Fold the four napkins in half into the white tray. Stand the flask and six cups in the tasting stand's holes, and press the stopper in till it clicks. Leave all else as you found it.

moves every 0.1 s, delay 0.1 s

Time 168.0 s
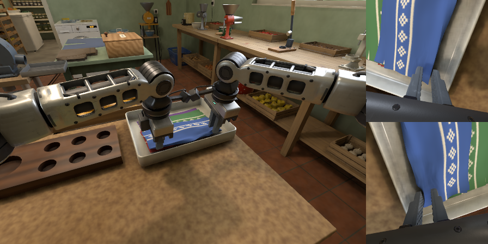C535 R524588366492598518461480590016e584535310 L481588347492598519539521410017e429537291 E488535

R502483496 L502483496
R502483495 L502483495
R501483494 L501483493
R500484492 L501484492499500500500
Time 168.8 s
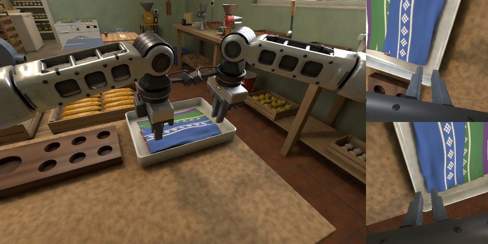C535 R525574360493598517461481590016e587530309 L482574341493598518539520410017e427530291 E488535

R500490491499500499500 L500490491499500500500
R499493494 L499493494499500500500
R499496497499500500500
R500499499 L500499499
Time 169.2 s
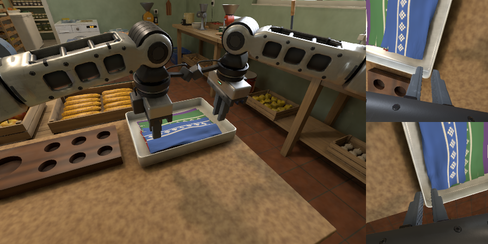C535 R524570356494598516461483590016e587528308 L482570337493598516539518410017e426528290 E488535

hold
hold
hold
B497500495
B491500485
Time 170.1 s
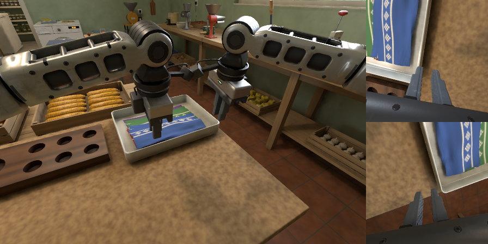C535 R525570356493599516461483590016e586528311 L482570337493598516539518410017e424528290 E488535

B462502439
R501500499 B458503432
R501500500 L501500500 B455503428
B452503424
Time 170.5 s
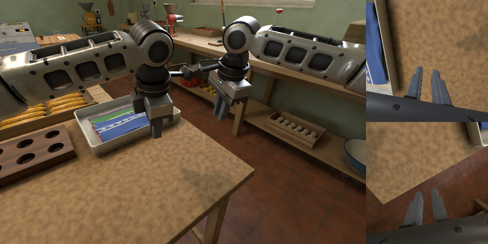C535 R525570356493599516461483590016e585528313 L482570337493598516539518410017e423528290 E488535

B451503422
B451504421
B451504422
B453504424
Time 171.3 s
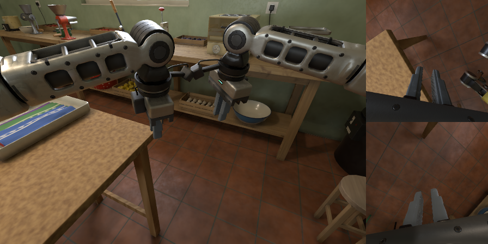C535 R525570356493599516461483590016e585528312 L482570337492598516539518410017e424528291 E488535

B472501455
B478501464
R499500500 B485500475
B491500485
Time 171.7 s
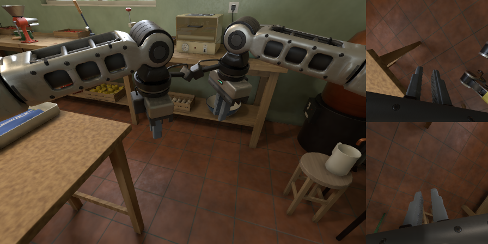C535 R525570356493598516461483590016e587528310 L482570337492598516539518410017e425528291 E488535

R498501501 L498501501 B497500496
B500500505
B501500514
B500500522
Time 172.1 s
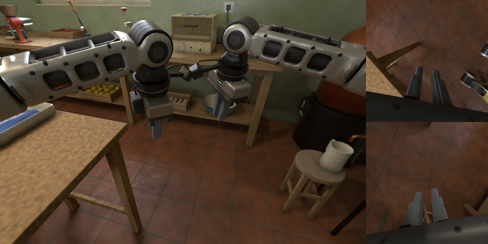C535 R524570356493599516461483590016e588528308 L482571337493598516539518410017e426528290 E488535

B499500529
R499500500 B499500537
R499500500500499500500 L499499499 B500500544
B500500551
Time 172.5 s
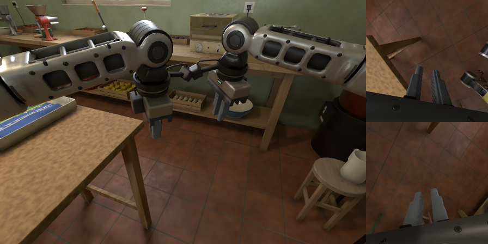C535 R524570356493599516461483590016e589528307 L482570337493598516539518410017e427528292 E488535

L499500500 B500500557
B500500563
R499500500 B500500568
B500500572
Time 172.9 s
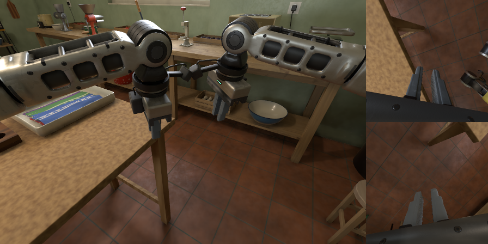C535 R524570356493599515460483590016e589528306 L481570337493598516539518410017e427528292 E488535

B500500576
B500500578
B500500580
R500499500 B500500581
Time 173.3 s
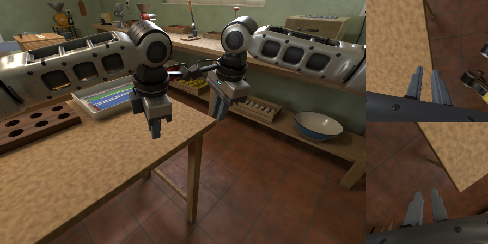C535 R524570356493599515460483590016e590528306 L481570337493598516539518410017e427528292 E488535

B500500582
B500500582
R500500500 B500500580
B500500577
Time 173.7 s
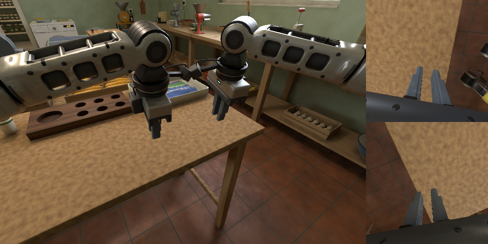C535 R524570356493599515460483590016e590528306 L481570337493598516539518410017e427528292 E488535

B500500574
B500500571
B500500567
B500500561
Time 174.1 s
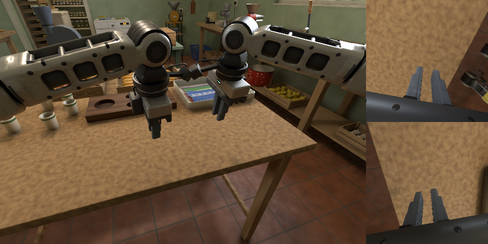C535 R524570356493599515460483590016e589528306 L481570337493598516539518410017e427528292 E488535

B500500555
R501500500 B500500549
B500500542
B500500534
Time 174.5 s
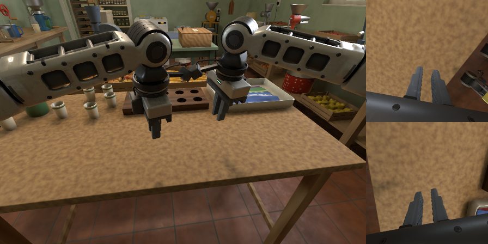C535 R524570356493599515460483590016e588528307 L481570337493598516539518410017e426528291 E488535

R501500500 L501500500 B500500526
B500500519
B500500511
R501500499 L501500500 B502500502
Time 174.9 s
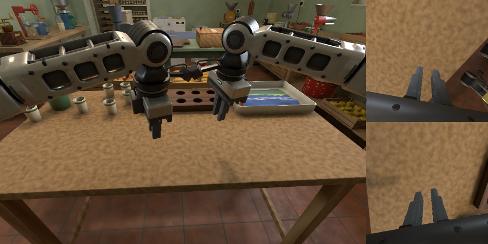C535 R524570356493599516460483590016e588528308 L482570337493598516539518410017e426528290 E488535

B510500491
B522500480
B535499469
R500501502500501500500 L500501502 B546498460
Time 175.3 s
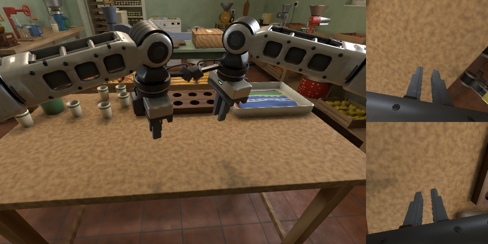C535 R525570356493599516460483590016e587528307 L482570337493598517539518410017e425528288 E488535

R501501501 B555497452
B560497448
L501500500 B562497446
B562497446
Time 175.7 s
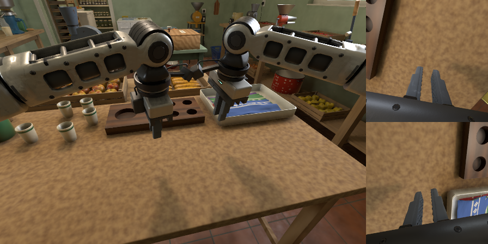C535 R525570356493598516461483590016e587528306 L482570337493598516539518410017e425528285 E488535

R501500500 B558497449
B551498454
R500499499 B542499462
B531499472
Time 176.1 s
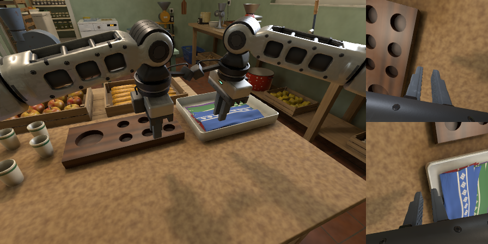C535 R525570356493599516461483590016e587528307 L482570337493598516539518410017e425528287 E488535

L499500500 B518499484
R499499499 L499499499
hold
hold
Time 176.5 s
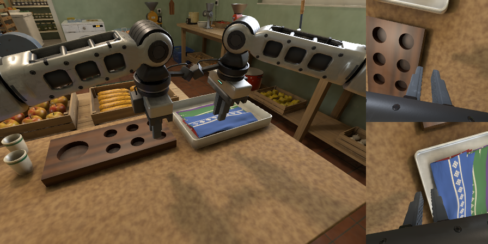C535 R524570356493599516461483590016e588528308 L482570337493598516539518410017e426528290 E488535

hold
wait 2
E504500
E524498
E554496
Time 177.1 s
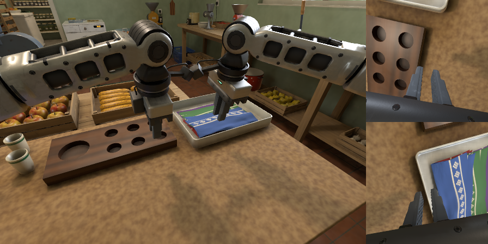C535 R525570356493599516461483591016e588528308 L482570337493598516539518410017e426528290 E488535

E582494
E593493
E581494
E552496
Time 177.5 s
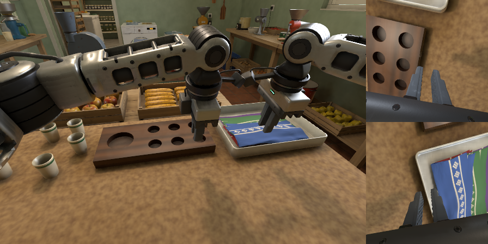C534 R560571344498599517488483598016e607528279 L514571338498598518512518402017e446528309 E505534

hold
hold
hold
hold
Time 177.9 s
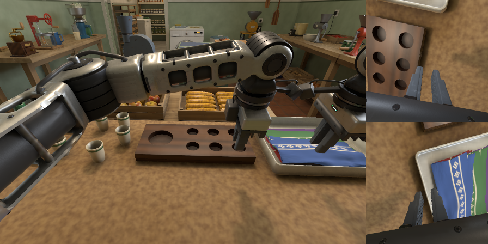C533 R580571331501599517506483598016e614529260 L533571333501598518494518402017e462528317 E515533

hold
hold
R500500498500501501530 L496500500500498499540
R500499496 L491500500500495498540
R501498494500502502500 L488499500500493497540
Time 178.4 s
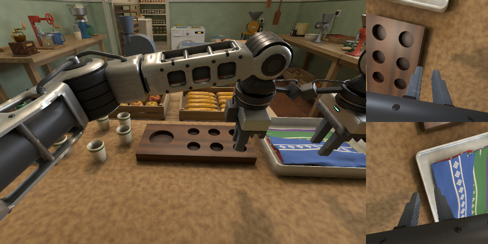C533 R580571330501599517507483598042e615529259 L532571333501598518496518402034e461528317 E515533

R501498492500503503500 L486499500500491496514
R501498490500503504500 L483499500500489495500
R500498489499503504500 L479499501499488495500
R501497488499504504500 L476499501499487494500
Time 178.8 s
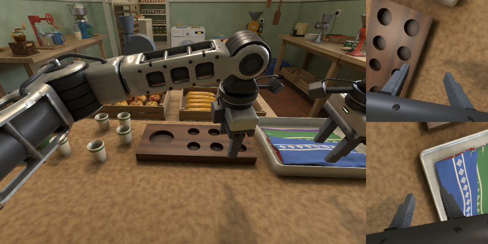C533 R581570326497598517512483598046e617529256 L525571333505598519512518402063e453530318 E515533

R501497487500505504500 L475499500499485494500
R502497486500505505500 L473498500500484494500
R502497486499505505500 L473498501500484493500
R501497486499505505500 L472498501499484493500
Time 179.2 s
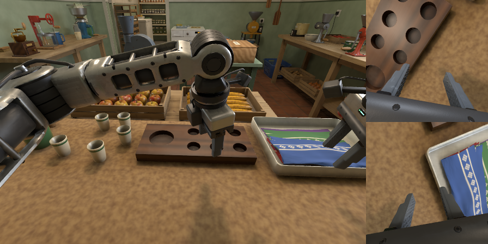C533 R581569321491598517520485597046e620530250 L514570333511597520535515408063e440532318 E515533

R501497486500504505500 L472499501499484493500
R502497486500504505500 L473498501500484493500e468502492
R502496486500505505500 L472499501500484493500e468500490
R501496486499505506500 L470499502500484494500
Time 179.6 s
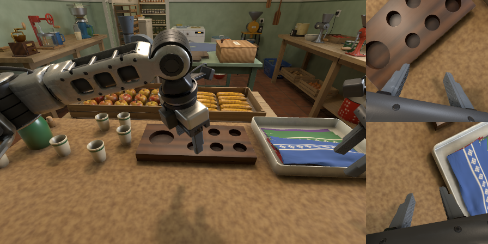C533 R582567314485597518528487595046e623531244 L502569334516596523558509419063e425534316 E515533

R501497486499505505500 L469499502500484494500
R501497486500505505500 L467500503501483494500
R501496486500505505500 L465502504501483495500
R502496486499505505500 L462503504502484496500
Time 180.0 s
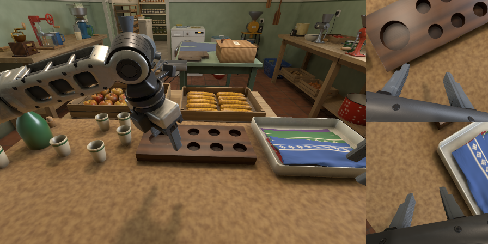C533 R582566308479596519536490593046e626532237 L488569335519594528577504437063e410536309 E515533

R502497486499504505500 L459504505503484497500
R501497486500504505500 L456505506503483497500
R501496486500505505500 L455506507504483497500
R502496486499505505500 L453507507505484498500
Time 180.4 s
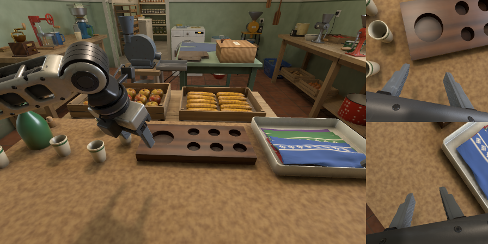C533 R583564302473594520543493590046e627532229 L469571337516592537591501458063e395537298 E515533

R501497487499504505500 L454507507504484499500
R501497488500504505500 L458506506503485499500
R501497489500504504500 L462505505503487499500
R501498491500503503500 L467505505503489499500
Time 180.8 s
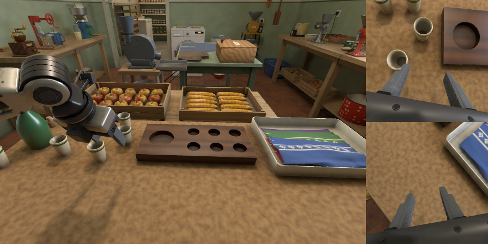C533 R584563296468592522550497587046e628533222 L450574340508589545598501481063e383538284 E515533

R501498492500502503500 L472505504503491500500
R502498494499502503500 L477504504503492500500
R501499495499502502500 L482502503502494499500
L490501501501496500500
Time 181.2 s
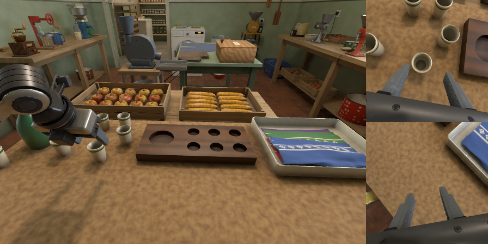C533 R584562293464591522553500585046e629533217 L438576342503587550600500494063e378536274 E515533

R500500499 L497500500
hold
hold
L500506503
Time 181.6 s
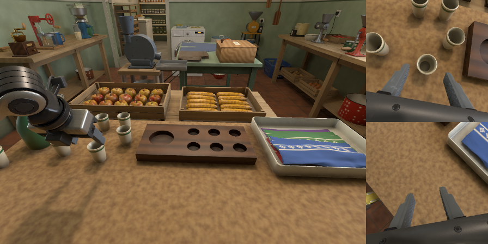C533 R584562293464591522553500585046e629533216 L437576342502586550600500496063e378536272 E515533

L501511507
L501516510
L501519511499501500500
L501520512
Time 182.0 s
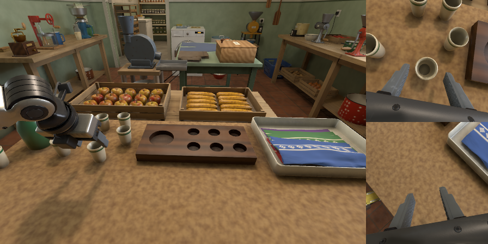C533 R584562293464591522553500585046e629533216 L437581345502587550600500496063e378537274 E515533

L501519512
L501516510
L501513507
L500507504
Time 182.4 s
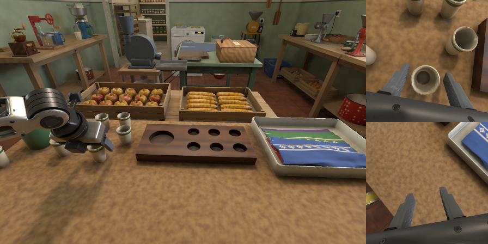C533 R584562293464591522553500585046e629533216 L438589350502587549600500495063e380539277 E515533

hold
L500500500
hold
L500500500500500499496
hold
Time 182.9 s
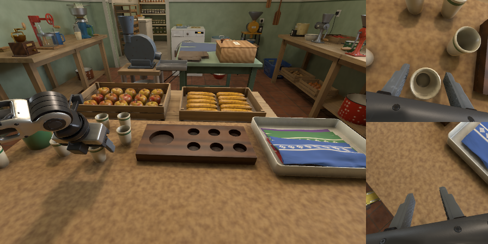C533 R584562293464591522553500585046e629533216 L438590351502587550600500495062e380540278 E515533

L500500500500500500496
hold
L500500500500500500496
hold
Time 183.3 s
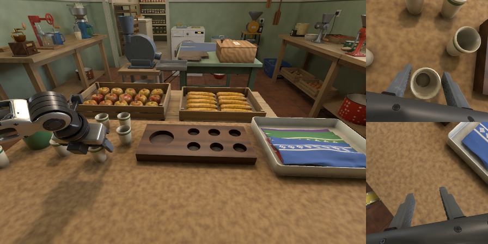C533 R584562293464591522553500585046e629533216 L438590351503587549600500495051e380540278 E515533

L500500500500500500496
hold
L500500500500500500496
hold
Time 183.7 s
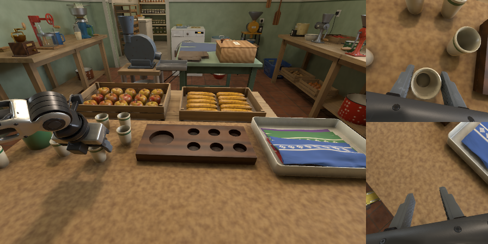C533 R584562293464591522553500585046e629533216 L437590351503587549600500495044e380540278 E515533

L500500500500500500496
hold
L500500500500500500496
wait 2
L500493500
L500485500
L501479500
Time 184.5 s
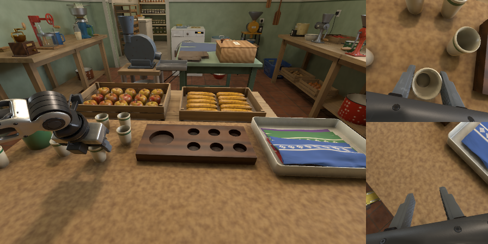C533 R584562293464591522553500585046e629533216 L438589351503587550600500495044e380540278 E515533

L503477501
L509478502
L516481504501502501500e507497515
L526487506501504501500e513497522
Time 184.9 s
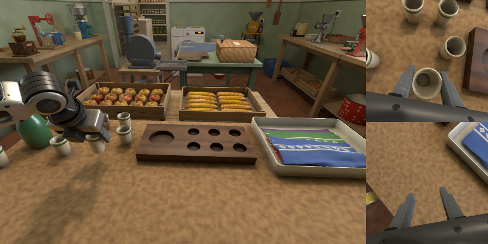C533 R584562293464591522553500585046e629533216 L439580351503587550600499495044e381539280 E515533

L536492508500505500500
L543497510500506500500
L546499511500507500500
L547499510500507500500
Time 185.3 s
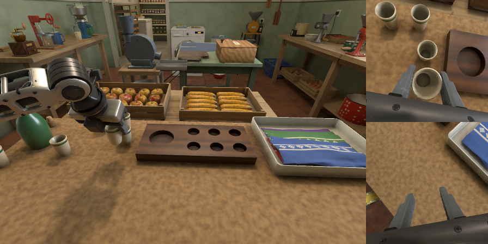C533 R584562293464591522553500585046e629533216 L454576354506587550599501488044e389539291 E515533

L547499510500507499500
L547500510500507499500
L547500510501507500500
L548499510501507500500
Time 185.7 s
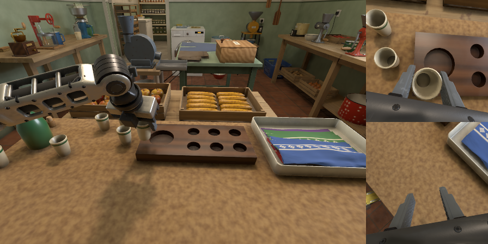C533 R584562293464591522553500585046e629533216 L475576359511587548597500478044e403541305 E515533

L548499510500507500500e537496520
L547500510500507500500
L546500510500507500500
L547500510500508499500
